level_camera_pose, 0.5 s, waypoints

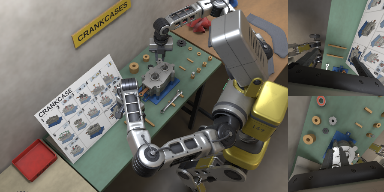R 74 1134 993, 0 100 0, 100 0 1, 21. L -58 1090 635, 0 100 0, -75 0 66, 110. Base. Camera 1282, 0 83 56, 100 0 0
R519784498500600500600500501021 L486772409500600500425500566110 B500500500

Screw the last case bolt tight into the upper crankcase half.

R536779496500600500575500566025
